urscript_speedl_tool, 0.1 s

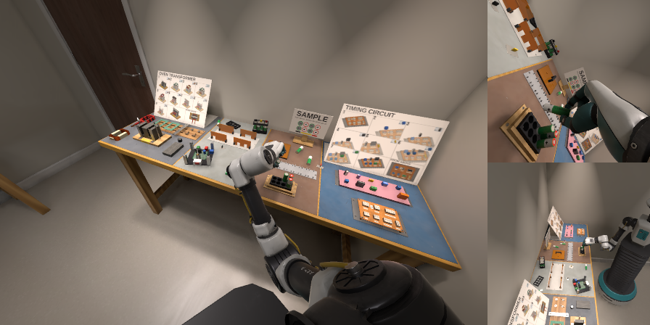R 150 432 489, 54 81 24, 7 -33 94, 6, tips 16 31 125, 16 59 126, 7 44 63, -10 42 56, -22 41 51. Base. Head -30 38. Camera 566, 3 67 74, 100 -4 0

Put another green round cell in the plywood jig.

speedl(in_tool([-0.031, -0.040, 0.001, -0.15, -0.25, -0.65]), a=5)
rq_move(255)
set_thumb([0.000, 0.000, 0.000])
set_index([0.000, 0.000, 0.000])
set_middle([0.000, 0.000, 0.000])
set_ring([0.000, 0.000, 0.000])
set_little([0.000, 0.000, 0.000])
set_base([0.000, 0.000, 0.00])
set_head([0.00, 0.00])
